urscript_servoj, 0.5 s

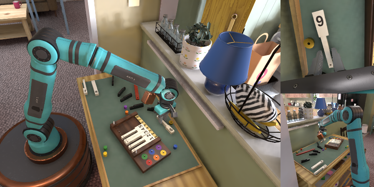R joints -16 15 100 0 65 -128, 752 196 32, 0 0 -100, -59 -81 0, 23. Camera 805 -502 863, -19 70 -68, 95 31 5
servoj([-0.2768, 0.2628, 1.7368, -0.0009, 1.1387, -2.2365])
rq_move(203)

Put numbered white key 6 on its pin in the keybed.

servoj([-0.2762, 0.2642, 1.7383, -0.0013, 1.1366, -2.2370])
rq_move(209)
